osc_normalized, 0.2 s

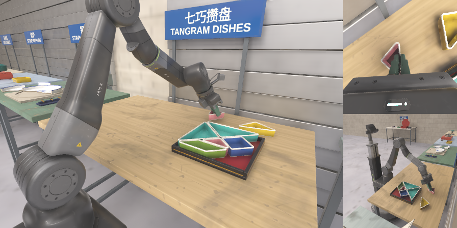R 693 -141 48, 53 -22 -82, -49 -87 -8, 4. Base. Camera -52 -435 320, 76 56 -34, 60 -80 0

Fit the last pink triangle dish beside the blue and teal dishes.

[-0.046, -0.069, 0.180, 0.000, 0.003, 0.014, 0.99, 0.000, 0.000, 0.000]
